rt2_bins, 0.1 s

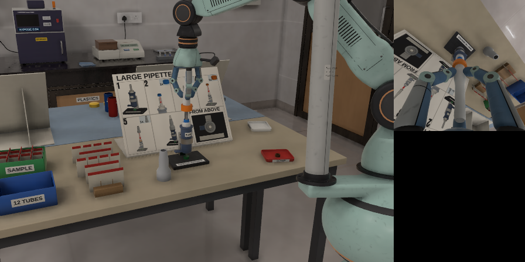R 301 499 238, 1 1 -100, -56 83 0, 17, tips 0 -15 146, 14 9 146, -16 9 146. Base. Camera -902 531 555, 94 -5 -35, -5 -100 1

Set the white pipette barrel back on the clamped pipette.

0 128 128 123 128 128 128 250 128 128 128 128 128 128 128 128 128 128 128 128
